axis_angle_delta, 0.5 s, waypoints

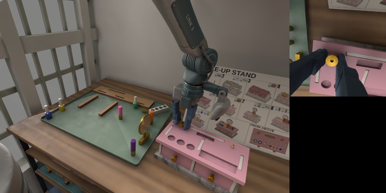R 592 -274 107, 0 0 -100, -16 -99 0, 24. Base. Camera 111 -376 483, 75 44 -49, 52 -85 4

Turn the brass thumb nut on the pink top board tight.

position: 0.1 -0.1 0.1; rotation: 0.01 0.00 1.00 7.9; gripper: 3.9
base: 0.0 0.0 0.0
